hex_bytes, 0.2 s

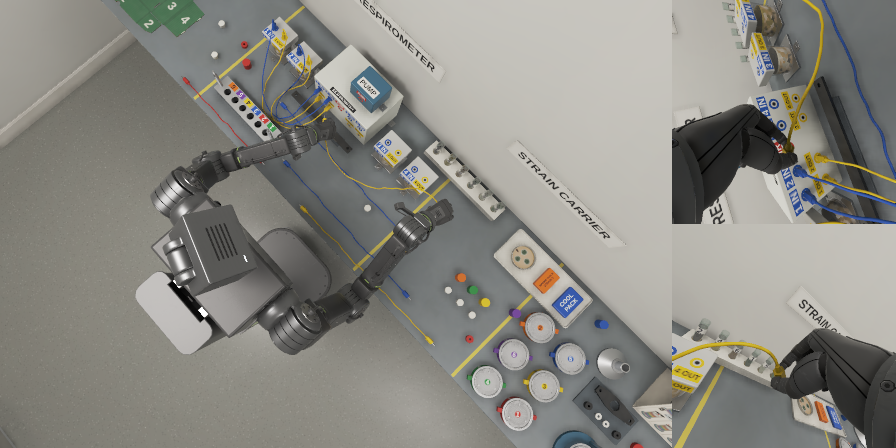R 321 1176 216, 27 94 20, 82 -33 47, 3, tips 13 29 104, 13 51 105, 5 38 54, -9 36 48, -18 35 43. L -40 1271 523, -9 67 73, -97 -21 7, 3, tips 13 -29 105, 13 -50 106, 6 -38 54, -9 -36 48, -19 -35 43. Base. Camera 1428, 0 99 14, 100 0 0

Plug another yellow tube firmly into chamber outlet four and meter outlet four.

9828C881084298B8E1FFF8008008008008008008008008008017FE7F38008008008036C07DE9097C9958FFF8008008008008008008017FF7F28017FD7F3800800800800800800
